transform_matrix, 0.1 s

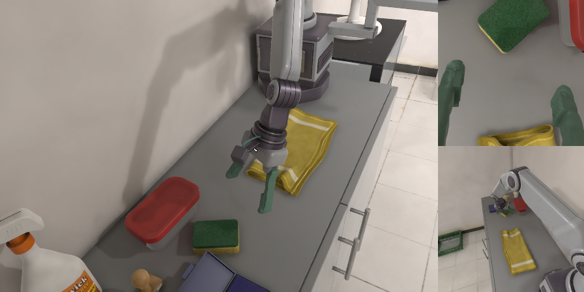R 559 135 914, 31 -21 -93, -42 -90 6, 98. Camera 959 387 1434, -61 -47 -64, -53 84 -11
matrix: 0.850 -0.424 0.312 0.559 -0.372 -0.904 -0.212 0.135 0.372 0.064 -0.926 0.914; gripper: 0.098

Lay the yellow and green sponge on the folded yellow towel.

matrix: 0.782 -0.486 0.392 0.591 -0.465 -0.872 -0.154 0.125 0.416 -0.062 -0.907 0.909
